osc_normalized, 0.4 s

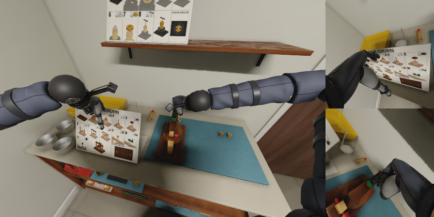R 550 -147 273, 22 3 -98, 96 16 22, 0, tips 22 44 80, 17 48 125, 6 44 75, -10 40 67, -22 39 60. L 521 200 316, 0 0 -100, -96 -26 0, 96, tips 15 13 123, 24 -106 124, 6 -106 125, -10 -40 66, -21 -39 59. Base. Camera 135 -13 648, 77 -12 -63, -15 -99 0

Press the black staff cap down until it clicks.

[-0.009, 0.001, -0.078, 0.000, 0.000, 0.000, 1.00, -0.006, 0.000, 0.001, 0.000, 0.000, 0.000, 0.000, 0.000, 0.000, 0.000, 0.000, 0.000, 0.000, 0.000, 0.000, 0.000, 0.000, 0.000, 0.000, 0.000, 0.000, -1.00, 0.000, 0.000, 0.000, 0.000, 0.000, 0.000, 0.000, 0.000, 0.000, 0.000, 0.000, 0.000, 0.000, 0.000, 0.000, 0.000, 0.000, 0.000]
